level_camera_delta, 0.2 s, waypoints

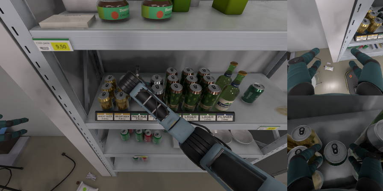R -24 448 505, 12 71 70, 99 0 -16, 70, tips 19 -43 131, 19 43 131, -19 44 131, -19 -42 131. L -427 349 216, 10 71 70, 99 0 -14, 76, tips 18 46 131, 19 -46 131, -19 -46 131, -19 46 131. Base. Head 0 45. Camera 556, 0 71 71, 100 0 0

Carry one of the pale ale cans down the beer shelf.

R499457491507500499499t500499500i500499500m500499500r500499500 L500500500500500500501t500500500i500500500m500500500 B500500500 E500500
